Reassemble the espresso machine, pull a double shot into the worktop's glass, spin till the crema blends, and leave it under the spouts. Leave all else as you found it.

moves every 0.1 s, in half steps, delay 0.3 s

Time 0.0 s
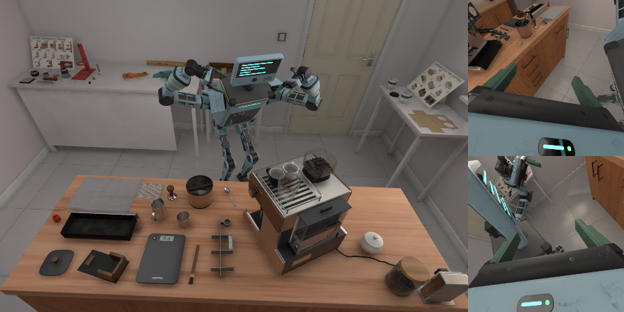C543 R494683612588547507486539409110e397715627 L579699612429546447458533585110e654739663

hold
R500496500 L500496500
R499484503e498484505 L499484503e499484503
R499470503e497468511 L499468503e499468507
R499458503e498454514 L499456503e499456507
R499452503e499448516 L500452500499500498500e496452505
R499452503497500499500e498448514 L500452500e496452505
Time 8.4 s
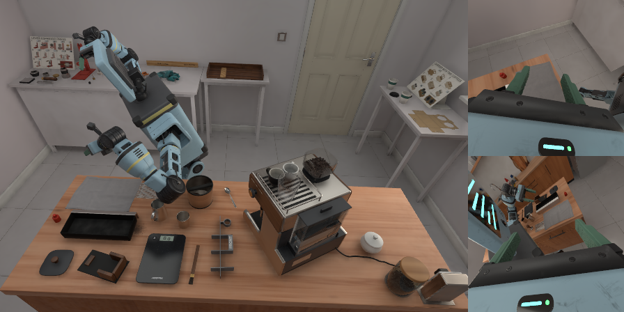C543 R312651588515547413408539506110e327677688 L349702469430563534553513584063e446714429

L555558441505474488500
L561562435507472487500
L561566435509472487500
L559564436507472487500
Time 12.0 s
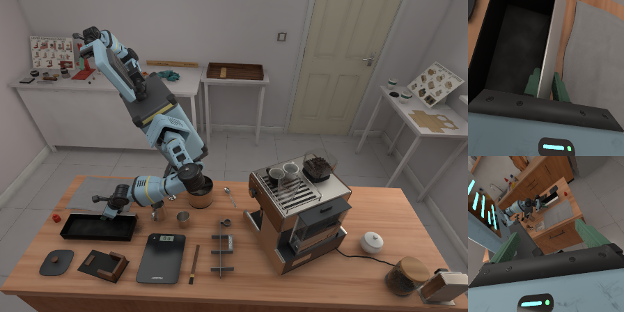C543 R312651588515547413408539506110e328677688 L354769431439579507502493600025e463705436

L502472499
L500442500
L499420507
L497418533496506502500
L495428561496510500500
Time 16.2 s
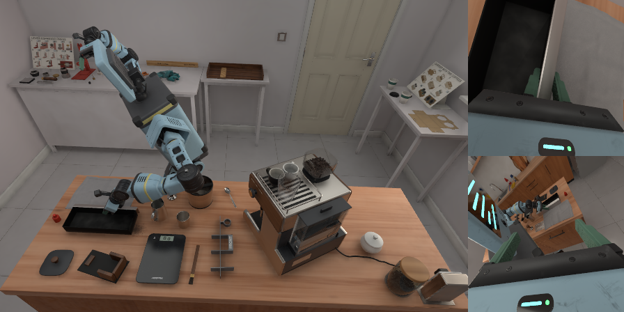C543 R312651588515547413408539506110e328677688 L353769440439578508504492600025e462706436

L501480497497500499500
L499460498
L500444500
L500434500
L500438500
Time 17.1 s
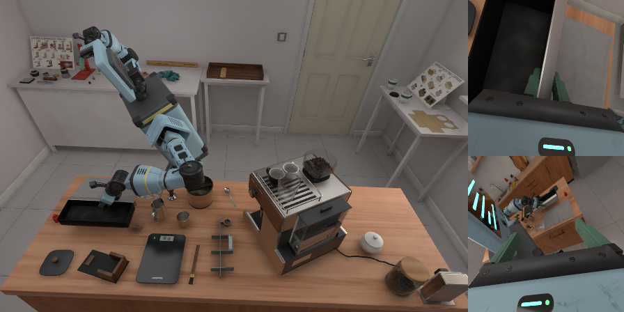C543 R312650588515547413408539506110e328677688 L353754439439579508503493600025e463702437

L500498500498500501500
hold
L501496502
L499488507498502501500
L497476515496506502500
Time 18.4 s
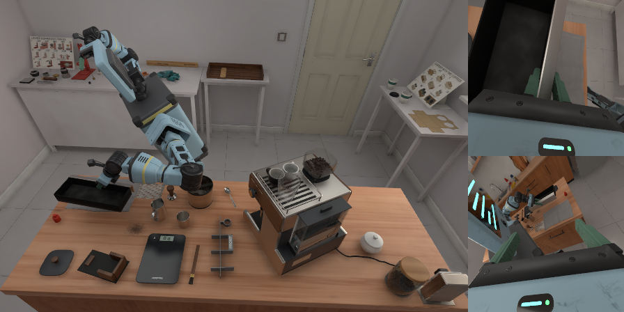C543 R312651588515547413408539506110e328677688 L353733453440579514520498598025e462704436

L549440560493528504500e513490507
L550456553493528504500e527480518
L540476538495522503500
L525492523496514502500
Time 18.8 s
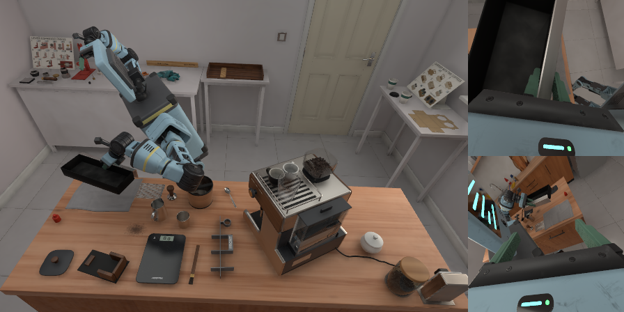C543 R312651588515547413408539506110e328677688 L361716467442579520538504592025e462703436

L511498508499508503500
L503498501
hold
hold
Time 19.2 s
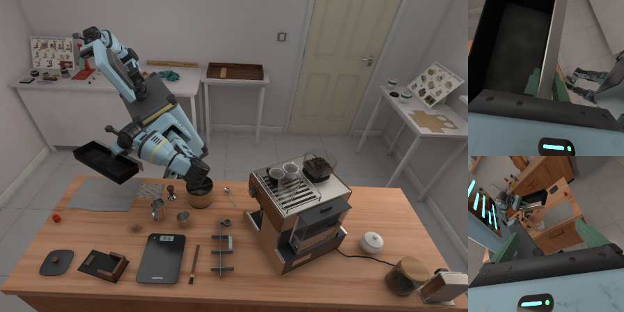C543 R312650588515547413408539506110e328677688 L370711475445579527553508585025e468699440

hold
B497502505
B493505514
B488508524
B482512534
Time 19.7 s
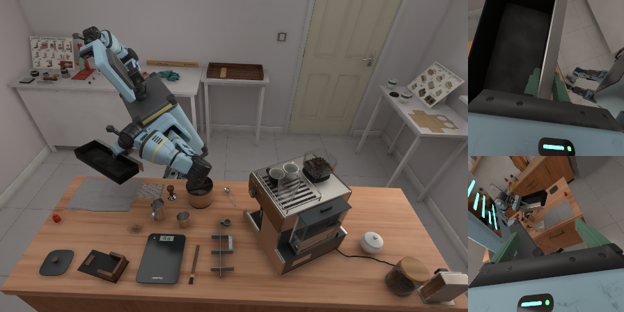C543 R312651588515547413408539506110e328677688 L370711475445579528554508584025e469698441

B477515543
B473517551
B469520559
B466522565
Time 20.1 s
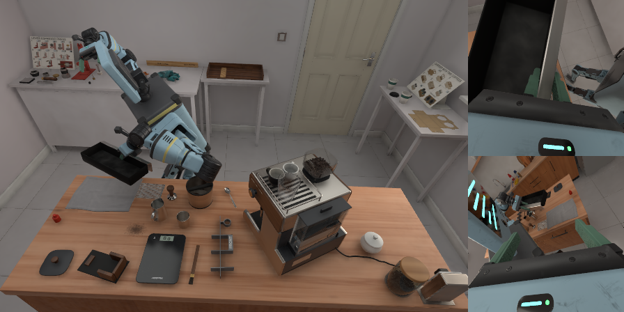C543 R317651581520547414408539499110e326677683 L382711473443579524548508587025e483698445

B463523570
B460524574
B458525578
B458525580
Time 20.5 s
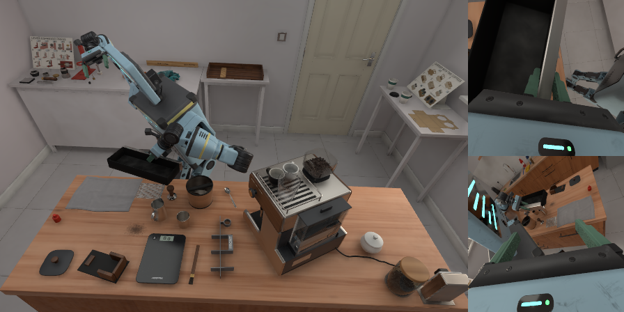C543 R332651566535547419409539483110e323677667 L415711471440579514532508594025e520698461

B458525580
B458525579
B459525576
B461524573
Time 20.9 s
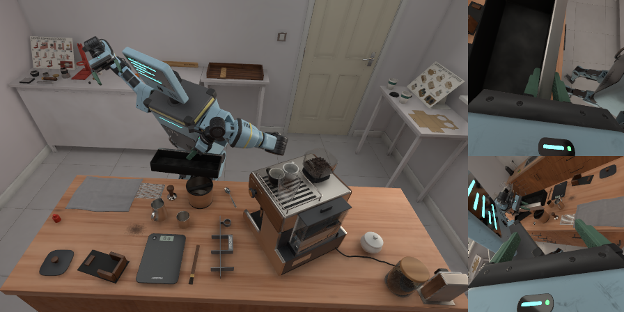C543 R356650550553547429416539463110e324677647 L460711477438578499509508599025e563698492

B463522569
B467520563
B471519556
B475516548
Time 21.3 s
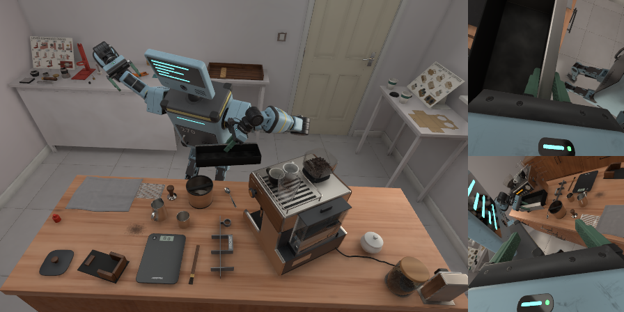C543 R384650541568547444427539444110e329677627 L501711494440578485486508599025e598698532

B479513539
B484511531
B489508522
B495504511
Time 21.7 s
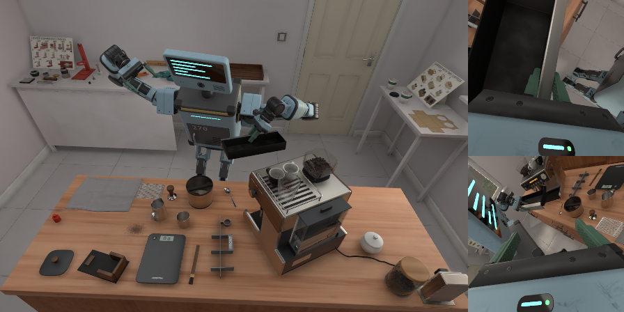C543 R405650538577547456438539432110e336677613 L528711512443578474469508595025e617698567

hold
hold
hold
hold
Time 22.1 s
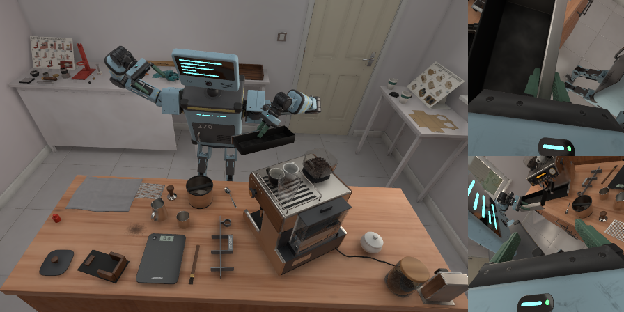C543 R413650538580547462442539428110e339677608 L539711521445578470462508592025e623698582

hold
hold
hold
hold
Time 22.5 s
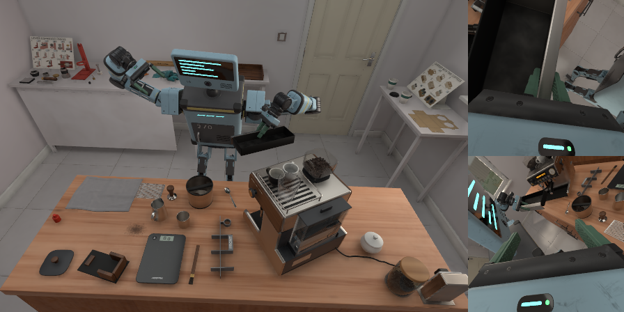C543 R412651537580547462442539428110e339677608 L538711520446579471462508592025e623698581

Re504494507
Re507488514
Re509488518
R495500498 L502502499
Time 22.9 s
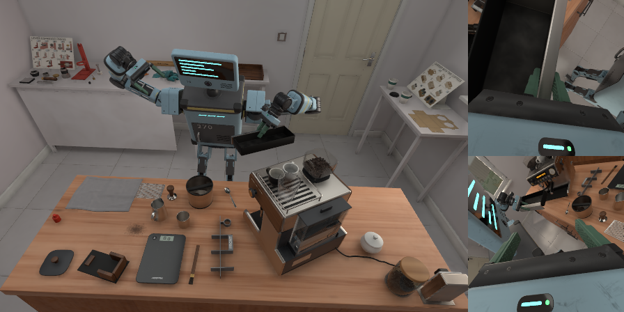C543 R413651537580547462442539428110e339677608 L538711520446579471462508592025e623698581

R485500492498504496500 L504512495
R466502482496510493500 L505526488500498500500
R443504468494516488500 L504546482500496500500
R424506456492520484500 L498564474497496499500
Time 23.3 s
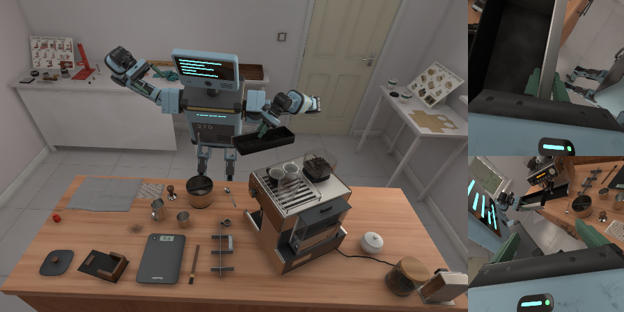C543 R412651537580547462442539428110e341675611 L538711520445579471462508592025e623698582

R412508446491522482500 L489576465497496499500
R410512438491524482500 L482580460
R415518431493524481500 L480580456500498500500
R422524426494522480500 L482578451
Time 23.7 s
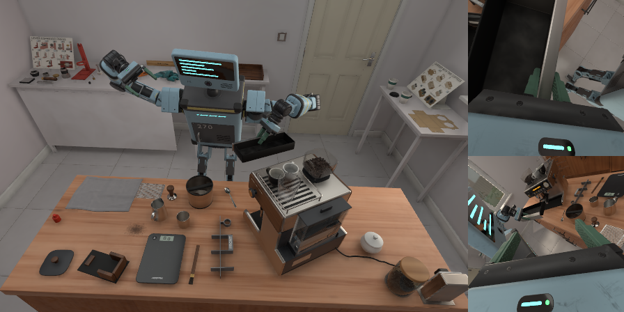C543 R401651531579538451438541433110e337685608 L539721516446578470460508591025e623696585

R428528420497520481500 L489578447499498498500
R437534416498520483500 L498576443
R446540413498520483500 L508570442
R454548414499516485500 L518566443
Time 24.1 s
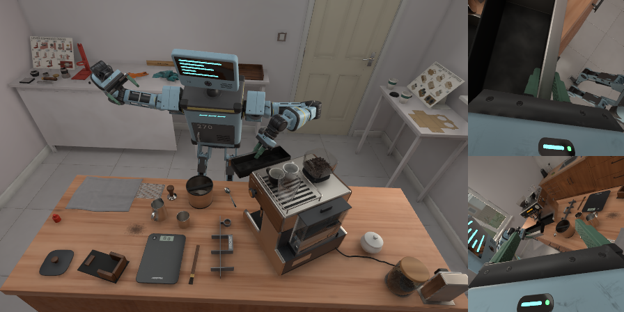C543 R382655517573523436434547441110e332703598 L535739507446578469459508591025e623703573

R461554414500514487500 L525556447497498499500
R468564420501510488500 L524542459
R474576435499504489500 L518528473
R500574453499498494500 L510514484
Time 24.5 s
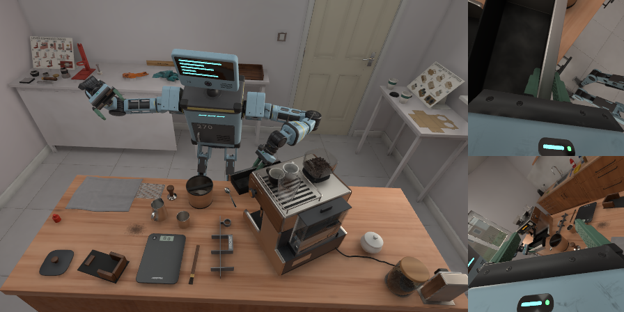C543 R369663498567513427433555449110e332715588 L536755494446579469459508591025e622715564

R549558473499494503500
R589540486499492512500 L502498499
R605532491499492516500
R605528491499492516500
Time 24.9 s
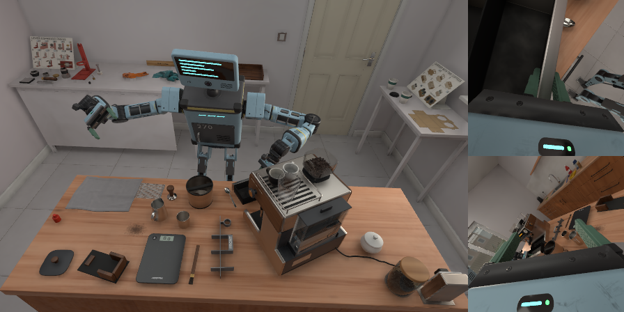C543 R365678483565509425436560451110e334725583 L539763488447579468458508590025e621718562

R605530489499492516500
R605530489498492514500
R605528491498494514500
R605528491499494516500
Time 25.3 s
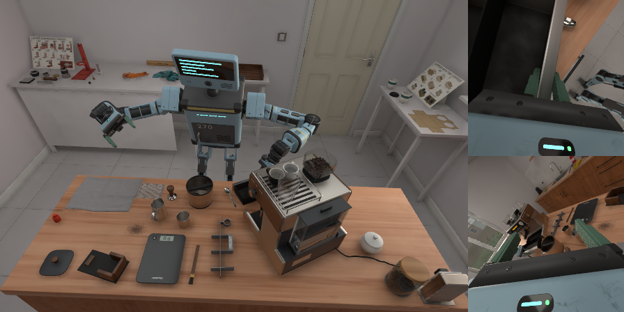C543 R386686480568515429433553447110e335726579 L540763488447579468458508590025e621719562

R605528491499492516500
R605530489499492516500
R605530489499492516500
R605530489499492516500
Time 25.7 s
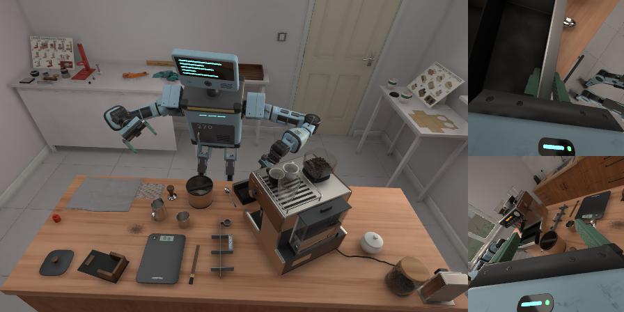C543 R408693477570523432430544443110e338727567 L539763487447579468458508590025e621719562

R604530492499492516500
R604530492498492514500
R603528490497494515500
R602530488497494517500
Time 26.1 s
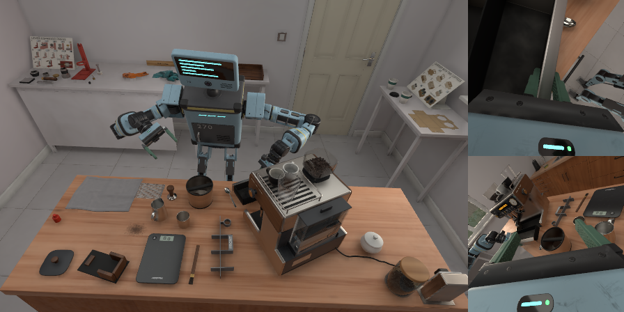C543 R431700474570531436429535439110e347730550 L539763487447579468458508590025e621719562

R602530488499492516500
R603530490499492516500
R603530490499494516500
R604530492499494516500
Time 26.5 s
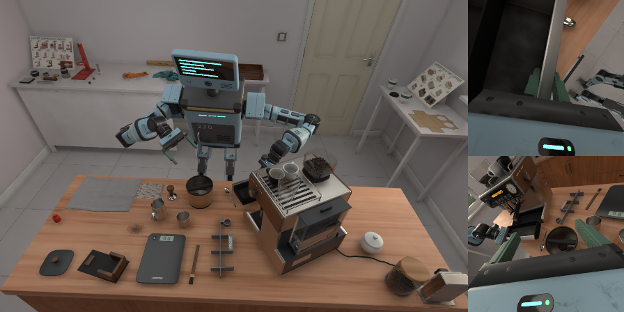C543 R454707472569539439429526435110e361730534 L539763487447579468458508590025e621719562

R603530490498492514500
R603530490498492514500
R601530491499494516500
R601528491499494516500
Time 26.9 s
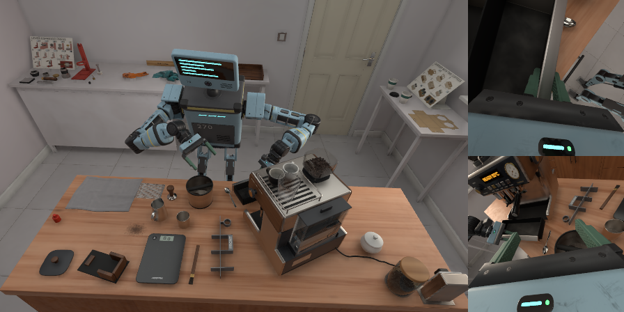C543 R477714469567547443430517431110e379729521 L539763487447579468458508590025e621719562

R603530490498492514500
R598530490498492514500
R589526490498494514500
R574520491499496512500
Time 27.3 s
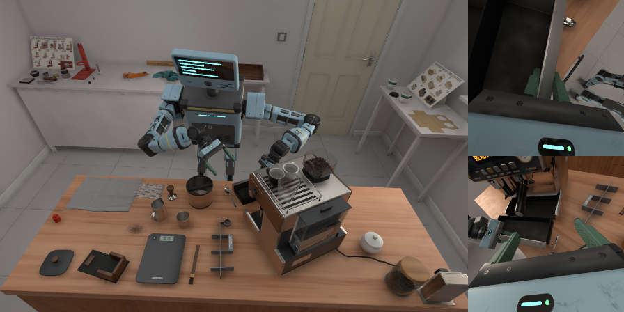C543 R499720467564555446432509427110e399726514 L539763487447579468458508590025e621719562

R551516494499496507500
R528508497
L500496500500500500500
hold
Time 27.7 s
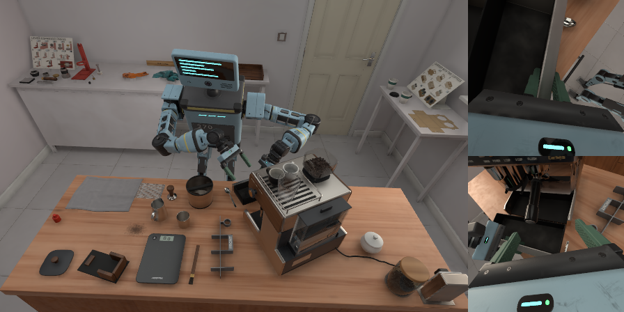C543 R519726464561561449435501424110e418722512 L540763487447579468458508590025e621719562

hold
R500500500
L502500499
L503502496
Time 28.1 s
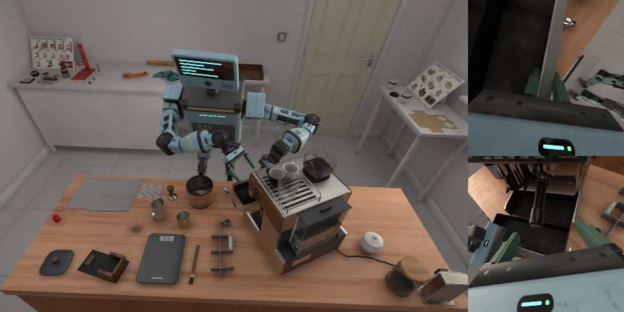C543 R523727464561561450436500423110e421721512 L540763487447579469458508590025e621719562

L504506494
L504506494
L504506494
L505504493
L506506495
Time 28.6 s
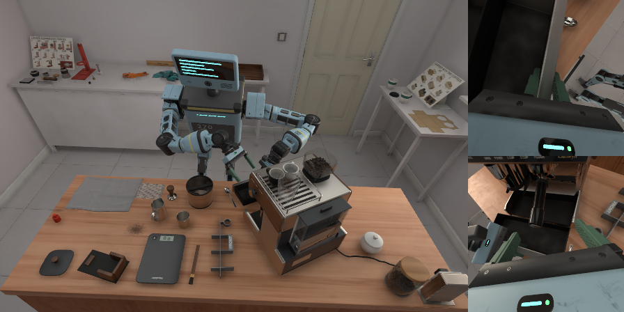C543 R523727464561561450436500423110e421721512 L540764487447579469458508590025e621719562

L506506495
L505506493
L504504494
L504504494
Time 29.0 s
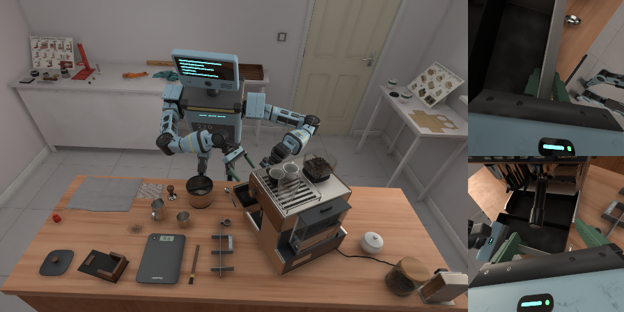C543 R523727464561561450436500423110e421721512 L541765485447579469458508590025e621720562

L505506493
L505506493
L504502491
L504500491
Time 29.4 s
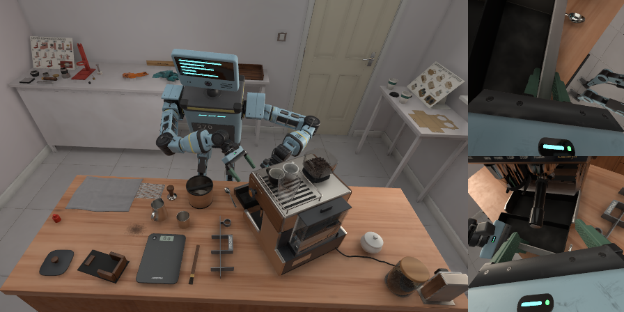C543 R523727464561561450436500423110e421721512 L542767484447579469458508590025e620721561

L506498490
L506498490
L504498491498502501500
L504498491
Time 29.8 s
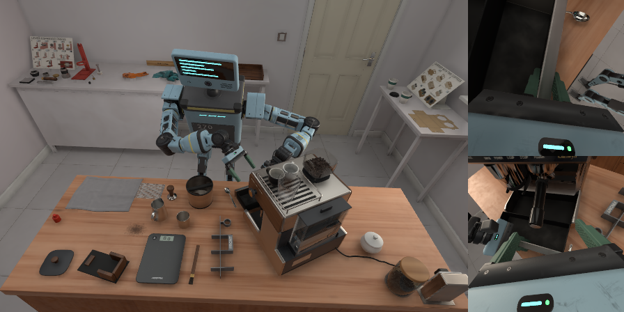C543 R523727464561561450436500423110e421721512 L543768482447579469458508590025e620722560

L505498488
L505496488
L504496491
L504498491
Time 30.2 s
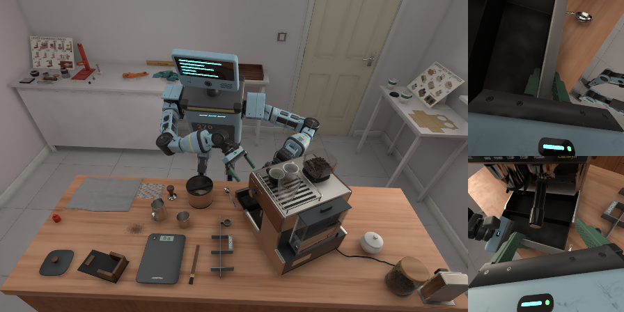C543 R523727464561561450436500423110e421721512 L544768480446578469459508591025e619723559

L504504491
L504506494
L503508496
L501508497
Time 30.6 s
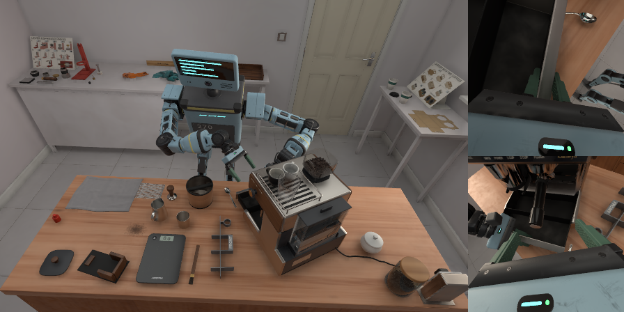C543 R523727464561561450436500423110e421721512 L545768477446578469459508591025e619724558

L500496500498500501500
hold
hold
hold
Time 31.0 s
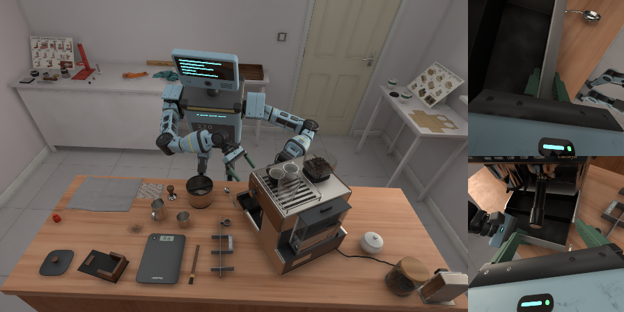C543 R523727464561561450436500423110e421721512 L545769476447579469459508591025e619725558

L500498500
hold
L501498497
L500502496
L501506497
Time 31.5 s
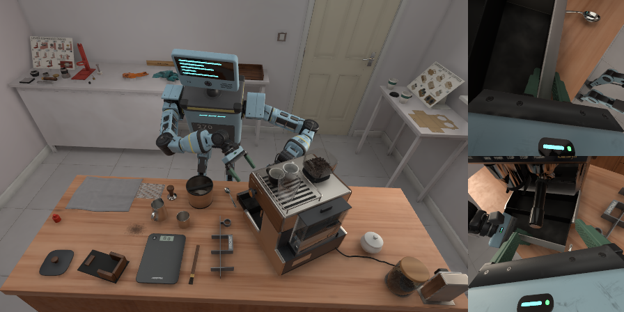C543 R523727464561561450436500423110e421721512 L545769476447579469459508591025e619725558

L501498502
hold
hold
hold
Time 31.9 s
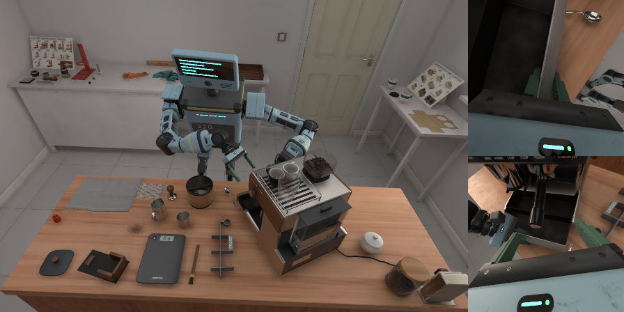C543 R523727464561561449436500423110e421721512 L545769476447579468459508591025e618726557

hold
hold
L499500498501500502526
hold
hold
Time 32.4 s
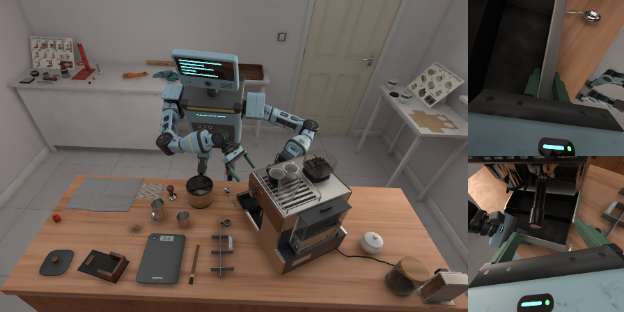C543 R523727464561561450436500423110e421721512 L546769476447579469459508591025e619725558

L500500500
R496500500500502500500 L499496503
R485500501500508500500 L499484507
R468500503503516501500 L497466513500500500504
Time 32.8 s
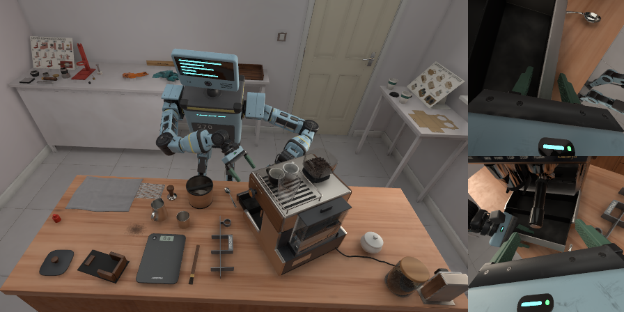C543 R523727464561561450436500423110e421721512 L545769476446578469459508591051e618726557

R446500505504528503500 L495444521
R422500506504538503495 L494424528500496500526
R401500508505548502500 L498410530501492502500
R387500508506556504496 L499406530500490504534
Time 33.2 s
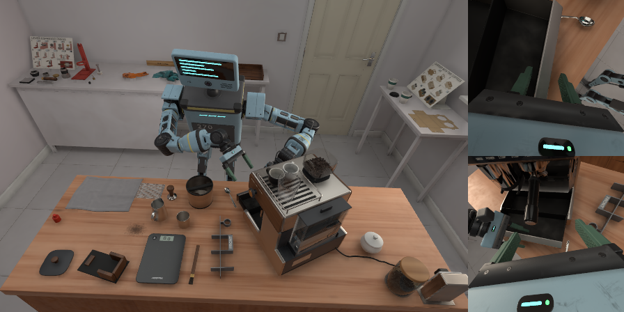C543 R518727464556562445429501429110e419722512 L545764478446578469459508591055e619724558

R384500510506560504500 L500410527498488505500
R385500512508560503500e457468499 L500424522498490505517
R384502514508558503500e451440500 L501448515500492504500
R384502514508558503500e446426505 L500470509
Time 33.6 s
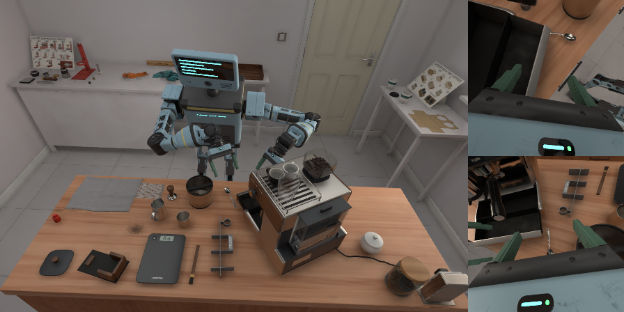C543 R496728466531565431408501460102e410722512 L545745484447577465453507588100e621715563

R382502515510558502500e446424509
R382500515510558502497e449424515 L500498500
R383500517509560500497e454428519
R383498522508560498500e450428525
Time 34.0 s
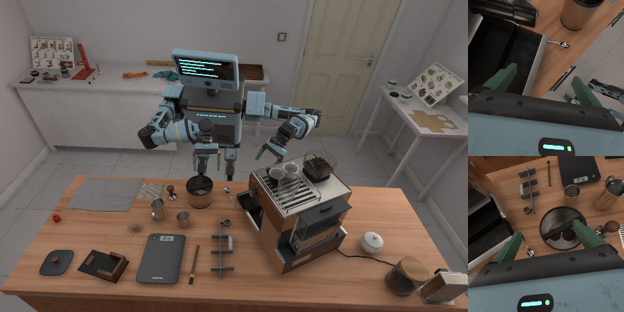C543 R471728470499569428400502503102e399712512 L545734487447576462448506585110e622710566

R383502522508558498500e450432530
R385500521508558498500e452436534
R386500522507558496500e454438537
R387498524506560495500e455440543 Le501498502
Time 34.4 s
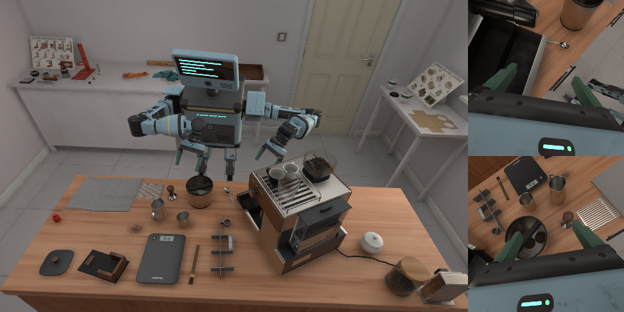C543 R446728474471574439411502545099e388696516 L545735487447576462448506585110e622710566

R388498523506558495500e457442547
R391500524506558495500e461448547
R391500524504558494500e465450549
R394500525504558494500e464464548
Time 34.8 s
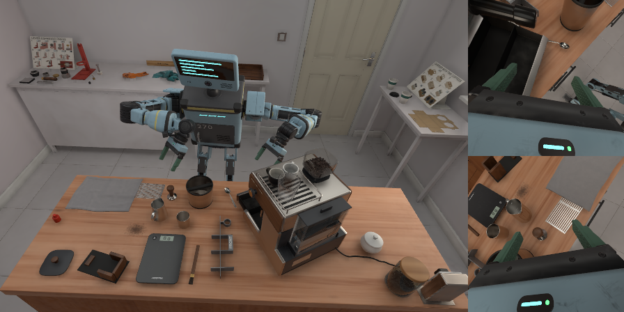C543 R421728479451578460439502579099e377683525 L545734487447576462448506585110e622710566

R394500525504558494500e457492540
R396498524501558493500e451510536
R396498524499558494500e449516537
R397500523499556494500e453520535
